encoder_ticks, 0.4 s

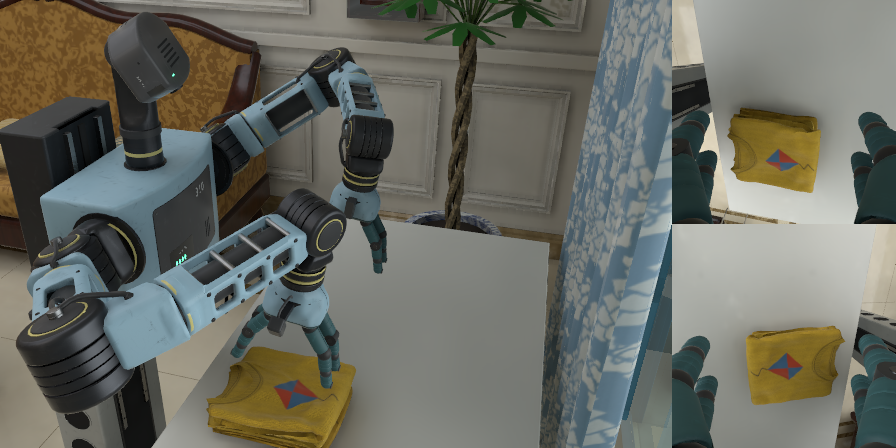R joints 112 56 -93 116 -63 104 62, 369 -204 1011, -18 0 -98, -98 0 18, 112, tips 19 -66 131, 19 66 131, -19 66 131, -19 -66 131. L joints 125 35 -107 110 -53 89 68, 369 98 1012, -17 0 -99, 99 0 -17, 112, tips 19 66 131, 19 -66 131, -19 -66 131, -19 67 131. Torso joints 621. Base. Camera 646 -902 1623, -25 84 -47, 96 28 0
3327,2690,989,3363,1328,3228,2749,112,19,-66,131,19,66,131,-19,66,131,-19,-66,131,3474,2452,832,3294,1449,3060,2825,112,19,66,131,19,-66,131,-19,-66,131,-19,67,131,621,0,0,2048

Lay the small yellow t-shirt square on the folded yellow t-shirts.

done
